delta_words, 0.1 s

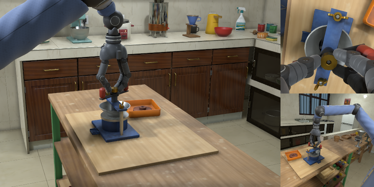R -98 416 1383, 0 100 0, 84 0 54, 19, tips 0 -21 176, 15 19 178, -15 20 178. Base. Camera 616, 1 30 95, 100 -2 0

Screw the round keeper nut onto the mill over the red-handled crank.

R right 1 up 3 near 1 ccw 14 open 4t500497500i500502500m500503500 B500500500
